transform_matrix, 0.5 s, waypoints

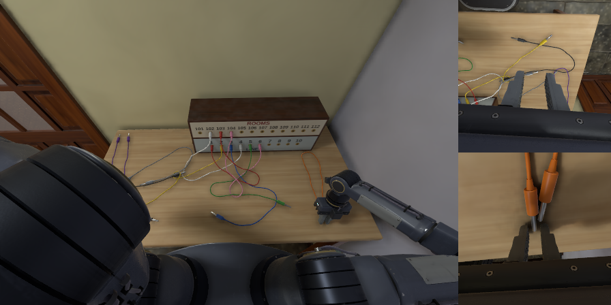R 286 -383 16, -25 0 -97, -1 -100 0, 16. L 240 390 384, 11 -1 -99, 4 100 0, 29. Base. Head 0 52. Camera 47 -1 772, 61 0 -79, 0 -100 0
right matrix: 0.967 -0.006 -0.253 0.286 -0.007 -1.000 -0.002 -0.383 -0.253 0.004 -0.967 0.016; gripper: 0.016
left matrix: -0.993 0.041 0.107 0.240 0.040 0.999 -0.009 0.390 -0.107 -0.005 -0.994 0.384; gripper: 0.029
base: 0.000 0.000 0.000
head: 0.001 0.909

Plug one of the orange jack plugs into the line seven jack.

right matrix: 0.967 -0.006 -0.254 0.290 -0.007 -1.000 -0.001 -0.384 -0.254 0.003 -0.967 0.016; gripper: 0.000
left matrix: -0.993 0.041 0.107 0.240 0.040 0.999 -0.009 0.390 -0.108 -0.005 -0.994 0.384
